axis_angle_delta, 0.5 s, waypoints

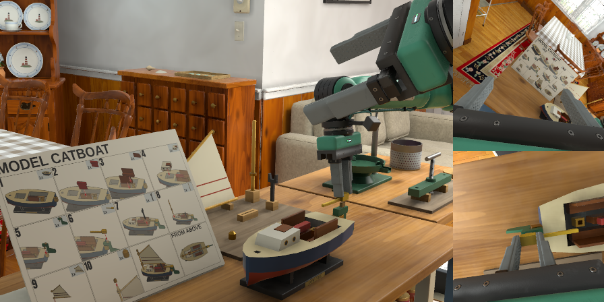R 447 -359 137, -13 11 -99, 49 87 4, 25. L 466 318 450, 83 -36 -43, -17 -89 42, 110. Camera 450 995 527, 18 -96 -23, -98 -19 2

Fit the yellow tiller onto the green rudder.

right position: 0.0 0.1 -1.3; rotation: 0.51 0.83 -0.24 0.1; gripper: 0.1
left position: 0.0 0.0 0.0; rotation: -0.83 0.13 -0.55 0.1
